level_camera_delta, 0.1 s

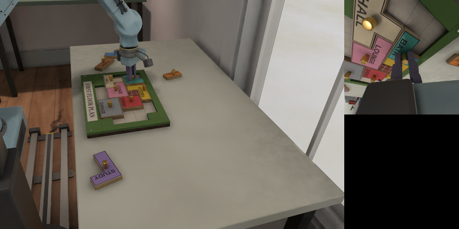R -131 489 946, 0 100 1, 46 -1 89, 12. Base. Camera 537, 2 57 82, 100 -4 0

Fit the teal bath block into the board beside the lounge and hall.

R500506500500500500488
